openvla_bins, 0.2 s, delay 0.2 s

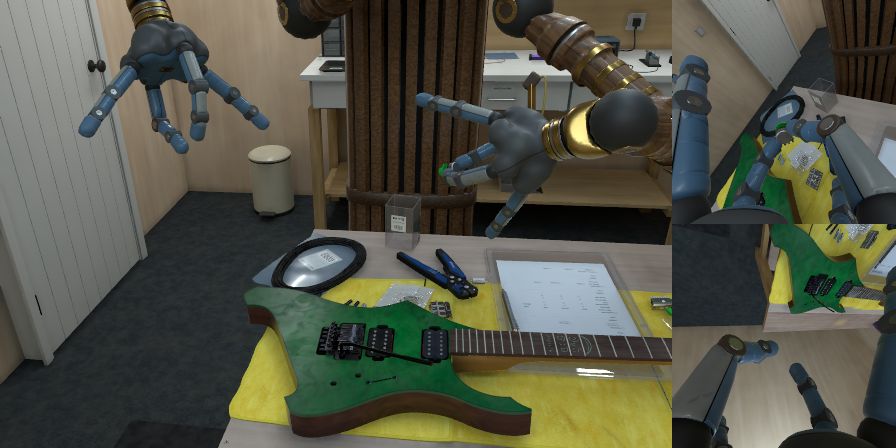R -222 -132 894, 31 94 -12, 63 -30 -72, 29, tips 0 -24 178, 146 0 157, 0 25 179, -146 0 157. L 202 -93 993, -60 14 79, 62 -53 57, 17, tips 0 18 178, 128 0 172, -1 -18 178, -128 0 172. Camera 1532, -4 -89 -45

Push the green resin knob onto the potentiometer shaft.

126 128 129 127 128 130 39 128 128 128 128 128 128 128 128 128 128 128 128 119 121 163 99 151 127 2 128 128 128 128 128 128 128 128 128 128 128 128
